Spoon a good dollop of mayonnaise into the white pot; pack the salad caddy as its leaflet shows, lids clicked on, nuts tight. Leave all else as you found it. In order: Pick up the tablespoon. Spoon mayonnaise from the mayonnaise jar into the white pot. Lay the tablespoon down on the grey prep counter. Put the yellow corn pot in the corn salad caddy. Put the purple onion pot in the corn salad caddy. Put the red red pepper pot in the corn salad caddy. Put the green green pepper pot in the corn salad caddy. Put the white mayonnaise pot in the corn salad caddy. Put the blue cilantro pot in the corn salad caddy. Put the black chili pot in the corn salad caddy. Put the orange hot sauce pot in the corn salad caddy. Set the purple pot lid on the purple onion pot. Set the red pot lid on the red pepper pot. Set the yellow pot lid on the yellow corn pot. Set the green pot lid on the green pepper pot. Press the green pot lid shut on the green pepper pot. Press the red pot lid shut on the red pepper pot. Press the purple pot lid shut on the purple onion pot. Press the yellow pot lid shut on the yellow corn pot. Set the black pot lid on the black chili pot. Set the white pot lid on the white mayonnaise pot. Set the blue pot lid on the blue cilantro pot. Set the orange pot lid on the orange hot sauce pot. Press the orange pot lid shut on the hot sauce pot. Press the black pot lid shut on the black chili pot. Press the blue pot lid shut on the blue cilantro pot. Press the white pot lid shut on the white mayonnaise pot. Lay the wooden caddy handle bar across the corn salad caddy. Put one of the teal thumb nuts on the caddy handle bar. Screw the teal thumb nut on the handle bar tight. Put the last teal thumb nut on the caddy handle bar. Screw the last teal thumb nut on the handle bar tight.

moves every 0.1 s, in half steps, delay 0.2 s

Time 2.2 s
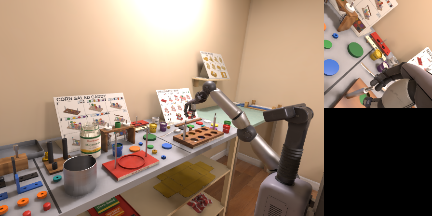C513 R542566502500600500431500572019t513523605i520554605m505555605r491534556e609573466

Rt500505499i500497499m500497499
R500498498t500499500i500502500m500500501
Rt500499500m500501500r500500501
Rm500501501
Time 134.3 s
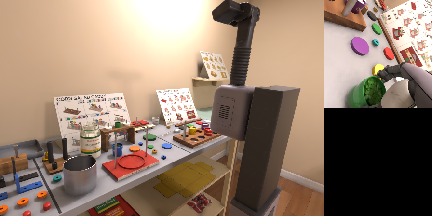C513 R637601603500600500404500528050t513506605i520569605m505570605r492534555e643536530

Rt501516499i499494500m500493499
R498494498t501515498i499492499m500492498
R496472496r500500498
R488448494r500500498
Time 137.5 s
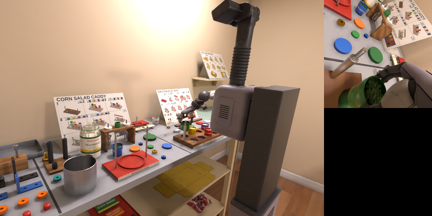C513 R542586528501600500400501503047t512509605i520569605m505569605r491537547e638530534

hold
hold
hold
hold
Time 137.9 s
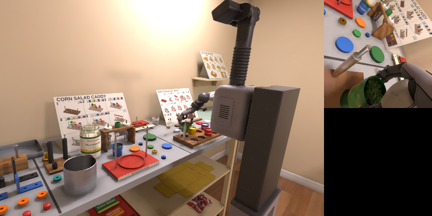C513 R542587528501600500400501503047t512509605i520569605m505569605r491537547e638530534

R500500500
hold
hold
hold
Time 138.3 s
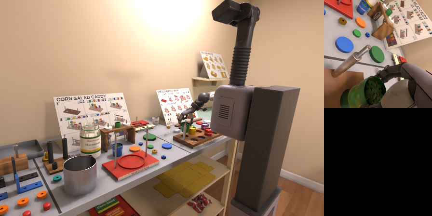C513 R542587528501600500400501503047t512509605i520569605m505569605r491537547e638530534

R500514498
R500530498
R500544498
R498550500500500502500
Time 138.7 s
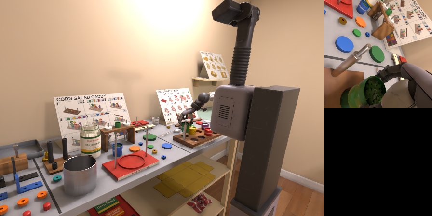C513 R542588528501600500400501503047t512509605i520569605m505569605r491537547e638530534

R498546498
R498540498
R500526498
hold
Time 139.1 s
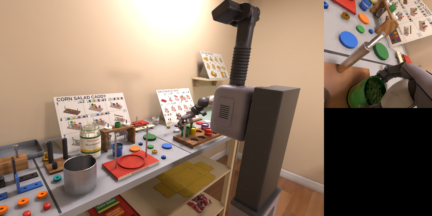C513 R542596528500600500400500503047t512509605i520569605m505569605r491537547e636532535

hold
hold
Rt502511499i499495500m500494499
Rt501504500i500498500m500498500
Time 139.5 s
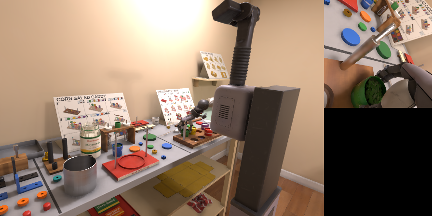C513 R542598528500600500400500503047t512509604i520569605m505569605r491537547e636532535

Rt500499500i500501500m500501500
Rt500498500i500502500m500502500
Rt500497500i500503500m500503500
Rt500496500i500504500m500504500
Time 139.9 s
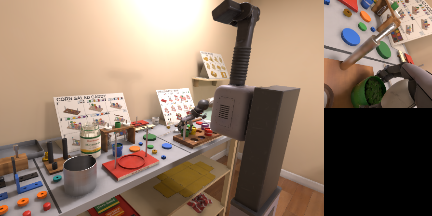C513 R542598528500600500400500503051t513507604i520570605m505571605r491537547e636532535

Rt500492500i500509500m500508500r500499504
Rm500507500r500498505
Rr500498506
Rr500499504
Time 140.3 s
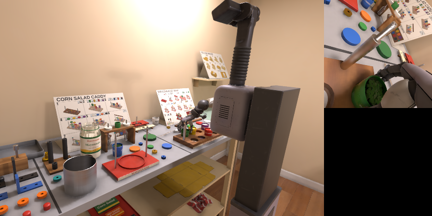C513 R542598528500600500400500503063t513502605i520577606m505576605r492536549e636532535

R498494498r500499503
R498476498
R496450500
R490420510500502500500r500500501
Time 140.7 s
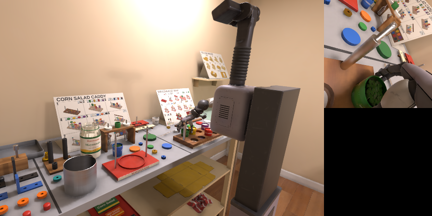C513 R542598528500600500400500503068t513499604i520580605m505579605r492534554e636532535

R482402522502506500500
R462412548502512500500
R442438574504516500500
R426470594504520500500e430484530
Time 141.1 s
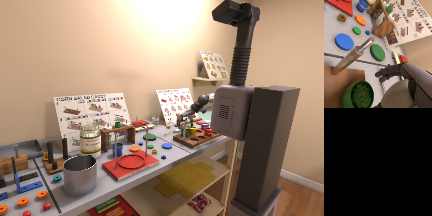C513 R541586530500600500400500505068t513499604i520580605m505579605r492534555e636528535

R420494604506522502500e420494530
R418508606506524502500
R418514608508524502500
R418516608508526502500
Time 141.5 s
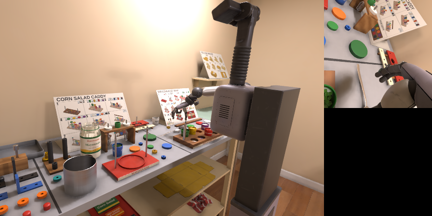C513 R529581545500600502401500516069t513499604i520580605m505579605r492534555e625526540

R416518608508526502500
R418518608508524502500
R418516608508524502500e398512504
R418516608508524502500e394522498
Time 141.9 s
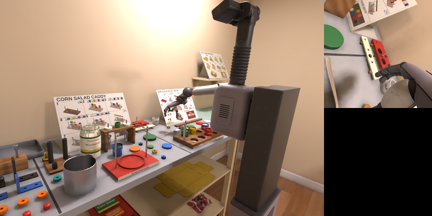C513 R516583563500600506404498529069t513499604i520580605m505579605r492534555e609526543

R418516608508524502500
R418516606508524502500
R422516602508524502500
R434514586508520502500
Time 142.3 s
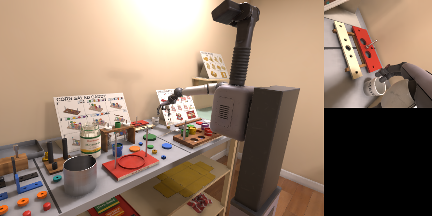C513 R503586581500600509409497541069t513499604i520580605m505579605r492534555e591529542

R450510564506514502500
R472506538506508502500
R488502518
hold
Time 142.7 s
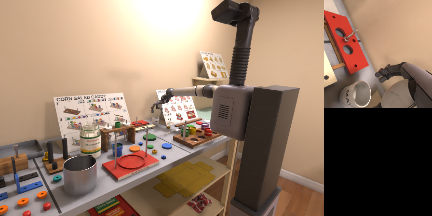C513 R493588594501599511414495550069t513499604i520580605m505579605r492534555e573534536

hold
hold
hold
hold
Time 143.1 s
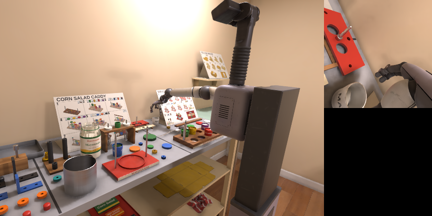C513 R492589596500599513414493551069t513499604i520580605m505579605r492534555e571535535

hold
R500496496
hold
hold
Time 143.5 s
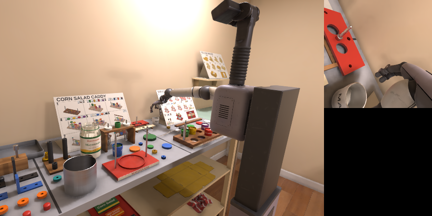C513 R492589596500599513414493551069t513499604i520580605m505579605r492534555e571535535

hold
R502516496500502500500
R502534496
R502550496
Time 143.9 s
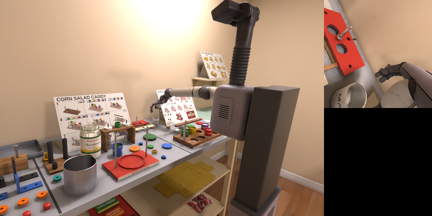C513 R492589596500599513414493551069t513499604i520580605m505579605r492534555e571535535

R502554498
R502552498
R502546496500500502500
R500530496
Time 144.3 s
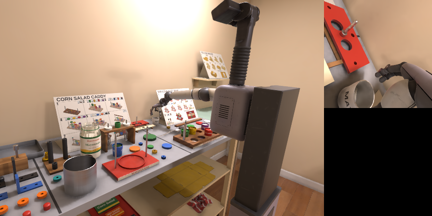C513 R492596596500599513415494552069t513499604i520580605m505579605r492534555e570539534

hold
R500504498500500500500
hold
hold
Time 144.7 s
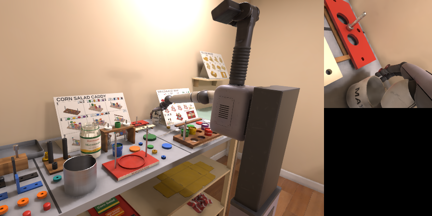C513 R493601596500599513415493552069t513499604i520580605m505579605r492534555e569542533

hold
Rt500505500i499495500m500495500
hold
Rt500505500m500495500
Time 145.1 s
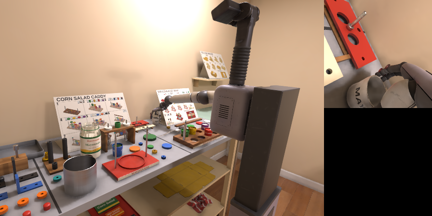C513 R493602596500599513415493552068t513499604i520580605m505579605r492534555e568542533

Rt500505500i500495500m500495500
Rt500505500m500495500
Rt500505500i500495500m500495500
Rt500504500i500495500m500495500
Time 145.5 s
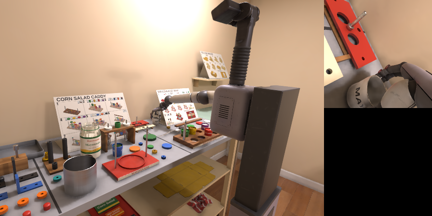C513 R493602596500599513415493552055t513505605i520573605m505572605r492534555e568542533

Rt500504500i500495500m500495500
Rt500499500i500495500m500501500
Rt500504500i500499500m500499500
Rt500511500i500498500m500496499r500500498
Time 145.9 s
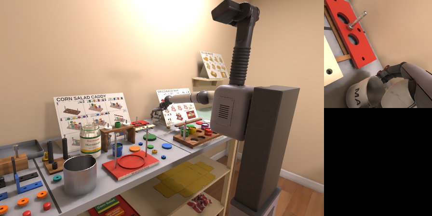C513 R493602596500599513415493552049t513507605i520568605m505569606r492534555e568542533

Rt501517498i500495499m500493498
R500484496r500500497
R500458496500498500500t501515498i499492499m500492498
R510438484500490500500r500500498e548464532
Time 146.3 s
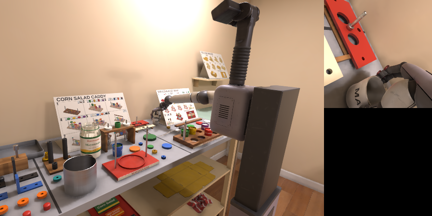C513 R493601596500599512415493552046t513510604i520569605m505569605r492534553e568542533

R526430464500478500500m500491499r500500498e588456544
R544438444500466500500r500500498
R556452430500456500500
R560466424500452500500r500500498
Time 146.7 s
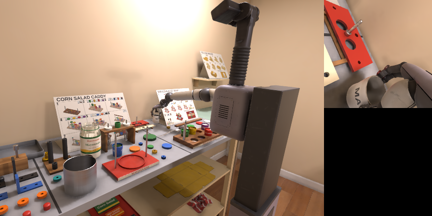C513 R495592592499599513410493544046t513510604i520568605m505568605r492534551e579535539

R560474420500450500500
R560476420500450500500
R560478420500450500500r500501498e586500508
R560478420498448500500e582506502
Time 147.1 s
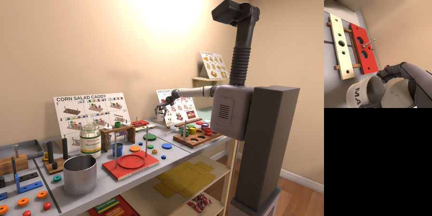C513 R505587580495599512402493519046t513510604i520568605m505568605r492534549e597532543

R560480420498448500500
R560478422498448500500
R560478422500450500500r500501499
R558478422500450500500
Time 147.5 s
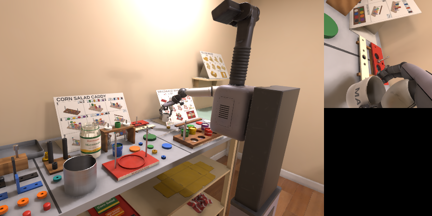C513 R514584568492599510401493491046t513510604i520568605m505568605r492535547e610532543

R558480422500450500500
R558480422498448498500
R558480422498448498500
R558478422498448498500e548504486
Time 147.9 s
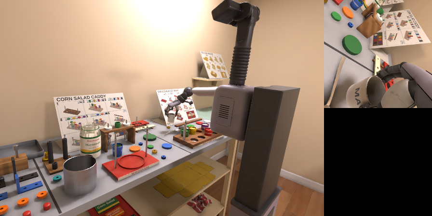C513 R522581557490599509406493467046t513509604i520568605m505568605r492536547e619532541

R558478422500450500500
R560478422500450500500
R560480424500450500500
R558480424500450500500
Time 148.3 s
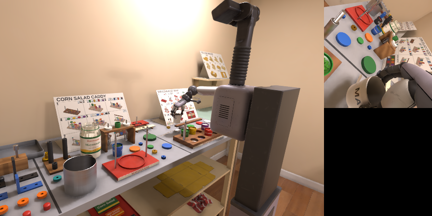C513 R532578545488599505419493442046t513509604i520568605m505568605r492536547e626532539

R558480424498450498500
R558478424498450498500
R558478424498450498500
R556480424500450500500
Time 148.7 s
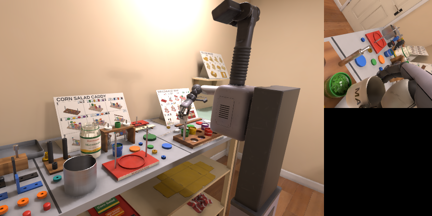C513 R543574531487599501440493420046t513509604i520568605m505568605r492536547e632531537

R556484424500450500500
R552508428500454500500
R544548440500460498500
R532574456498472498500
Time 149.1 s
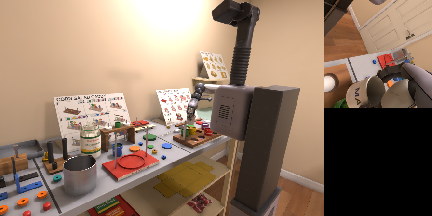C513 R551572520487599498462494408046t513509604i520568605m505568605r492536547e636530535

R518582476e502522498
R508564488500494500500e500522498
R502538496
hold
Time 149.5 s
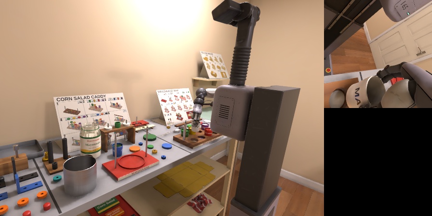C513 R556583514488599496476493403046t513509604i520568605m505568605r492536547e636533535

hold
hold
hold
hold
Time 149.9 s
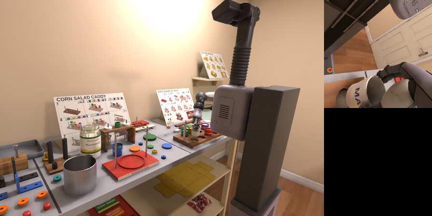C513 R556586514488599496476493403046t513509604i520568605m505568605r492536547e636534535

hold
R498500500
hold
hold
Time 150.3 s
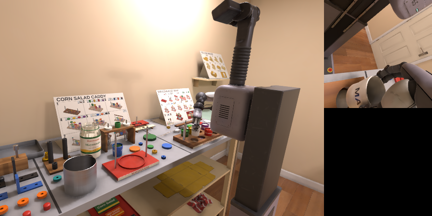C513 R556586514488599496476493403046t513509604i520568605m505568605r492536547e636534535

R498498498
hold
hold
R498516496
